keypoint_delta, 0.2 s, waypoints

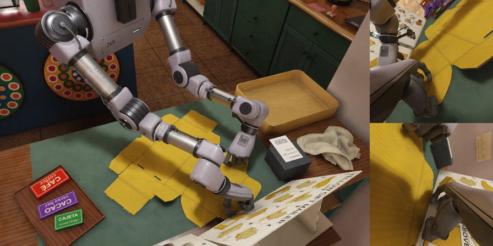R 234 876 436, 26 84 -48, 89 -2 45, 22, tips 16 21 108, 23 73 109, 5 44 74, -11 40 66, -27 37 59. L 240 887 656, 8 100 -5, 58 -1 81, 23, tips 15 -21 108, 23 -73 108, 5 -43 75, -11 -40 66, -27 -38 60. Base. Camera 888, 4 72 69, 100 -5 0

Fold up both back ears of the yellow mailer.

R508500490496500498504500502t498498501i500501501m500500500r500500500l500500500 L499505502502500506497500499t501500501i500499503m500500501r500500501l500500500 B500500500
